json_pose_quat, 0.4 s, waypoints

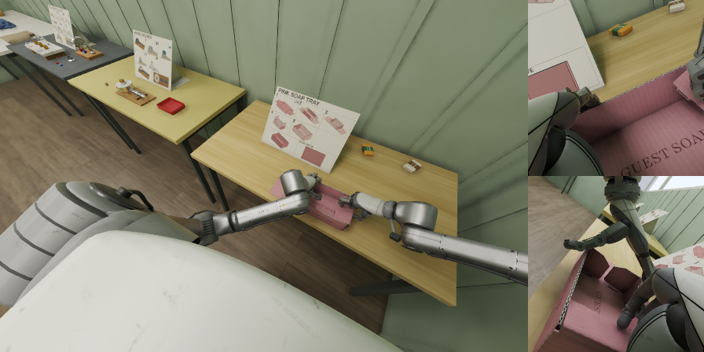R 547 -130 852, 6 25 -97, 25 93 26, 28, tips 14 19 123, 17 79 124, 7 47 80, -11 44 71. L 545 20 838, -7 -25 -97, -100 6 5, 104, tips 6 38 115, 25 -141 113, 6 -143 112, -11 -142 109. Base. Camera 120 32 1523, 52 27 -81, 46 -89 0
{"right": {"position": [0.547, -0.130, 0.852], "rotation": [0.015, 0.131, 0.983, 0.128], "gripper": 0.028, "thumb": [0.014, 0.019, 0.123], "index": [0.017, 0.079, 0.124], "middle": [0.007, 0.047, 0.080], "ring": [-0.011, 0.044, 0.071]}, "left": {"position": [0.545, 0.020, 0.838], "rotation": [0.111, 0.681, -0.720, 0.070], "gripper": 0.104, "thumb": [0.006, 0.038, 0.115], "index": [0.025, -0.141, 0.113], "middle": [0.006, -0.143, 0.112], "ring": [-0.011, -0.142, 0.109]}, "base": [0.000, 0.000, 0.000]}

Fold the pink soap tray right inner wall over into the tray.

{"right": {"position": [0.546, -0.132, 0.846], "rotation": [0.009, 0.132, 0.989, 0.070], "gripper": 0.008, "thumb": [0.015, 0.027, 0.121], "index": [0.018, 0.072, 0.122], "middle": [0.007, 0.047, 0.078], "ring": [-0.011, 0.044, 0.068]}, "left": {"position": [0.546, 0.020, 0.838], "rotation": [0.113, 0.681, -0.720, 0.069], "thumb": [0.005, 0.039, 0.114], "index": [0.025, -0.142, 0.112], "ring": [-0.012, -0.143, 0.108]}}
